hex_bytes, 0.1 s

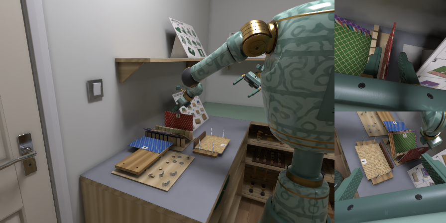R 452 177 1211, -81 50 -31, -57 -54 62, 110. L 53 328 1300, -58 73 35, 50 -1 86, 32. Base. Camera 507, 0 25 97, 100 0 0

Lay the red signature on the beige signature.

8008008008008008000007D280685E800800800B5B800800800
